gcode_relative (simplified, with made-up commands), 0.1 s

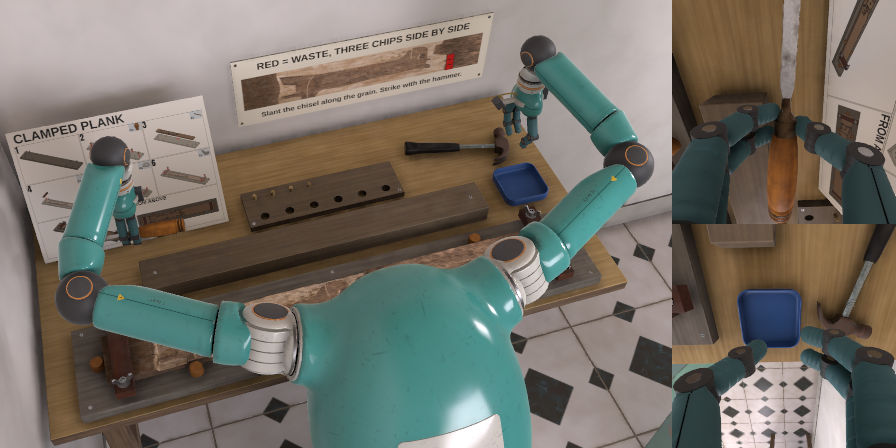R 499 -459 132, 0 -2 -100, 100 3 0, 30, tips 0 -24 146, 12 23 147, -12 23 147. L 518 436 81, 0 2 -100, 99 -11 -1, 12, tips 0 16 145, 12 -11 146, -12 -15 147. Base. Camera -617 343 1376, 61 -20 -77, -30 -95 0

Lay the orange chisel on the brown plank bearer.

T1 G91 G1 X6.1 Y1.1 Z0.0 A0.1 B0.0 C8.3 S29.7
T2 G91 G1 X-3.3 Y-19.3 Z-0.3 A0.2 B0.1 C0.6 S0.6
